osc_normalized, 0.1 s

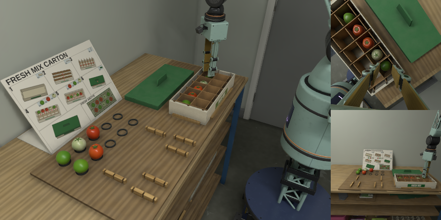R 545 43 102, 0 0 -100, 71 -71 0, 48. Base. Camera 161 1184 695, 39 -72 -58, -88 -48 1

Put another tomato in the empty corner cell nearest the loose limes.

[0.030, 0.089, 0.049, 0.000, 0.000, 0.000, 0.35, 0.000, 0.000, 0.000]
